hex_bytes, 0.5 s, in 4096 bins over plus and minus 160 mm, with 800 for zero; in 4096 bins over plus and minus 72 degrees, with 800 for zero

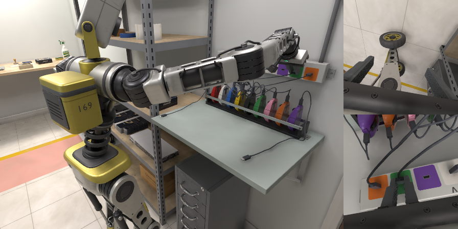R 509 220 853, 58 68 45, -62 0 79, 15. L -459 885 1010, 9 92 -37, 80 15 58, 110. Base. Camera 1408, -1 43 90, 100 3 0

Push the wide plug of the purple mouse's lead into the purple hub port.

8278027CF8018137FFC3B800800800800800800000800800800
